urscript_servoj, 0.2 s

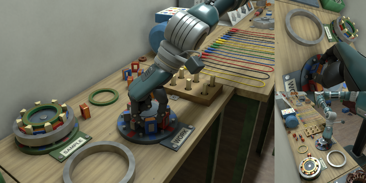R joints 91 34 -103 118 61 -55 48, 457 41 54, -6 -6 -100, 70 71 -9, 14, tips 16 27 124, 15 66 125, 6 45 62, -10 42 56, -22 42 51. Torso joints 603. Base. Camera 180 420 418, 54 -66 -51, -79 -60 -6
servoj([1.5866, 0.5961, -1.7992, 2.0558, 1.0609, -0.9586, 0.8406])
rq_move(219)
set_thumb([0.016, 0.027, 0.124])
set_index([0.015, 0.066, 0.125])
set_middle([0.006, 0.045, 0.062])
set_ring([-0.010, 0.042, 0.056])
set_little([-0.022, 0.042, 0.051])
set_torso([0.603])
set_base([0.000, 0.000, 0.0000])

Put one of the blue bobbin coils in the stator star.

servoj([1.5891, 0.5981, -1.7997, 2.0578, 1.0621, -0.9602, 0.8406])
rq_move(254)
set_thumb([0.017, 0.041, 0.120])
set_index([0.017, 0.052, 0.121])
set_ring([-0.010, 0.043, 0.056])
set_little([-0.021, 0.041, 0.051])
set_base([0.000, 0.000, -0.0001])
